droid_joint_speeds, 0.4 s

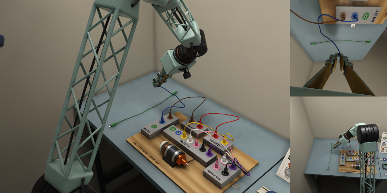R joints 78 27 111 54 51 71, 380 -655 184, 63 4 -78, 10 99 13, 11. Torso joints 28. Camera -551 133 897, 67 -51 -55, -62 -78 -4

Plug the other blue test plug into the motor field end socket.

[-0.30, -0.21, -0.18, -1.33, 0.08, 1.07, 1.00, 0.000]
